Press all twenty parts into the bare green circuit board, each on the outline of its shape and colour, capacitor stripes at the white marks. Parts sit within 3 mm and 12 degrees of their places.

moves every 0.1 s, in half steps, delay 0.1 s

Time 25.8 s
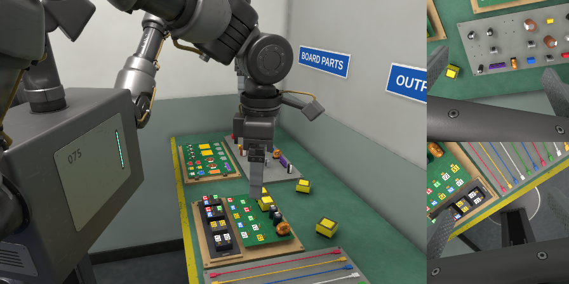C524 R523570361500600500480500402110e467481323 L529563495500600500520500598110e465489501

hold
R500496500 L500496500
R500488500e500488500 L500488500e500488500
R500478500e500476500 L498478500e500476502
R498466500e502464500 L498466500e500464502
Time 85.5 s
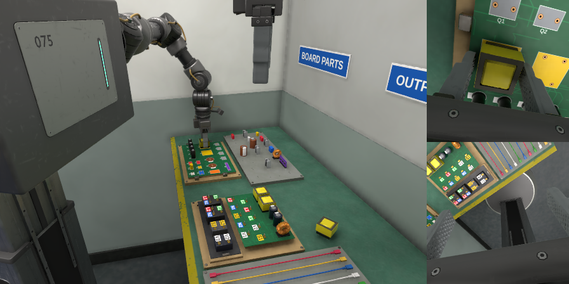C524 R523521361500600500480500402110e467433322 L490634539500600500520500402051e457511536

L500490498
L500478500
L504460499
L511448494500498500500
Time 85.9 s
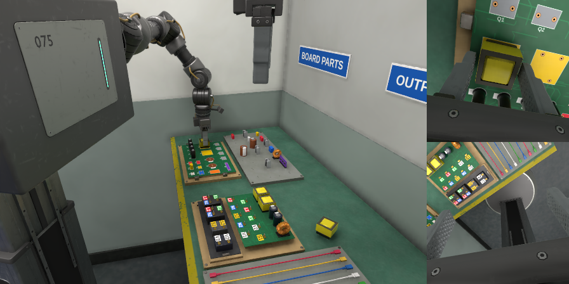C524 R523521361500600500480500402110e467433322 L490631539500600501520500402051e456510536

L536452483500478500500
L563464470500454500492
L579480463500430500500
L581494463500416500500
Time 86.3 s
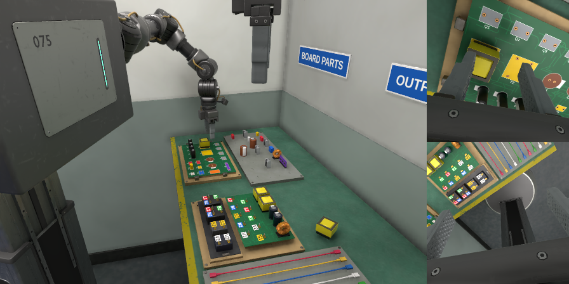C524 R523521361500600500480500402110e467433322 L499622534501600501540500409050e454508536

L577500465498408500500
L570500467498406500500
L566498468500404500500
L568500467500404500500
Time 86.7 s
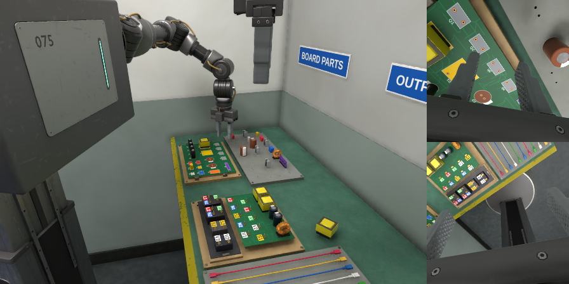C524 R523521361500600500480500402110e467433322 L514622528501600500588499452043e464514534

L570502465500414500500
L570506467500428500500
L559514473500448500500
L542522482500464500500e543520478
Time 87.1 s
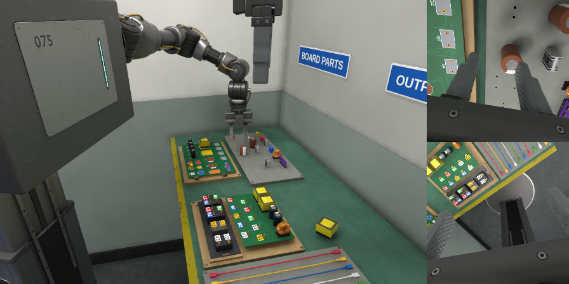C524 R523522361500600500480500402110e467433322 L530623521500600500599500511043e478522529

L520522490500482500500
L507516495500494500500
L498510498
L500504500
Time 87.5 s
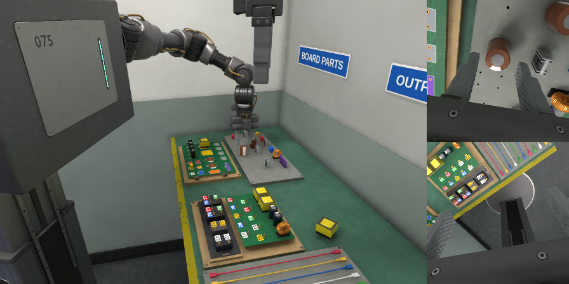C524 R523521361500600500480500402110e467433322 L533627519500600500598500520043e482524527

hold
hold
L500506500
L500514500
L500522500
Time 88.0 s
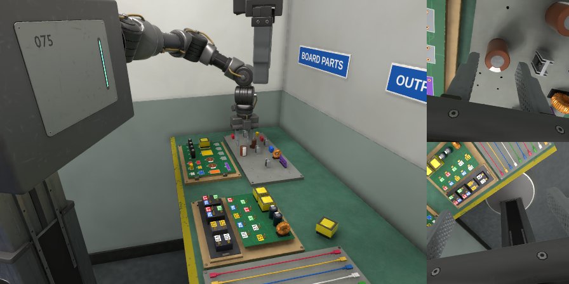C524 R523521361500600500480500402110e467433322 L533627519500600500598500520043e482525527

L500526498
L500526498
L500520500
L498514502
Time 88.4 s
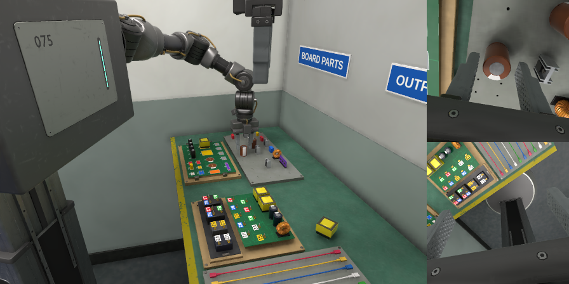C524 R523521361500600500480500402110e467433322 L533633519500600500598500520043e484527525

L498508500
hold
hold
L500500500500500500460
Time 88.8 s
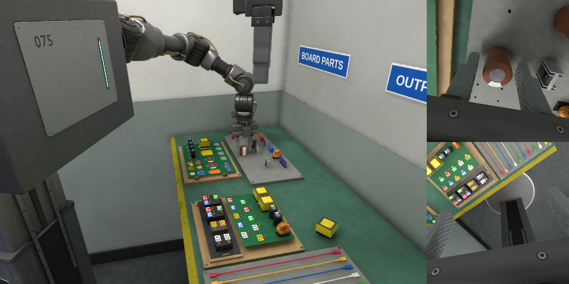C524 R523521361500600500480500402110e467433322 L533635519500600500598500520043e484528525

L500500500500500500460
L500500500500500500460
L500498498500500500470
hold
